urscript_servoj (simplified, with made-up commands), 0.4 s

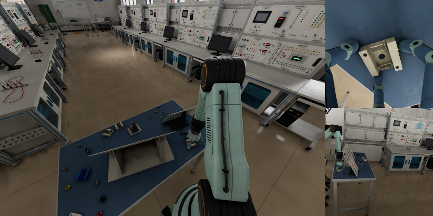R joints 39 35 128 21 12 5, 267 -243 15, 0 0 -100, 43 -90 0, 76, tips 0 -45 147, 40 23 147, -40 23 147. Torso joints 290. Base. Camera 41 164 748, 61 -41 -68, -56 -83 0
servoj([0.6893, 0.6121, 2.2374, 0.3657, 0.2121, 0.0812])
rq_move(119)
set_thumb([0.000, -0.045, 0.147])
set_index([0.040, 0.023, 0.147])
set_middle([-0.040, 0.023, 0.147])
set_torso([0.290])
set_base([0.000, 0.000, 0.0000])

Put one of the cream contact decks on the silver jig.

servoj([0.6892, 0.6124, 2.2371, 0.3647, 0.2124, 0.0822])
rq_move(162)
set_thumb([0.000, -0.036, 0.146])
set_index([0.031, 0.018, 0.145])
set_middle([-0.030, 0.018, 0.145])
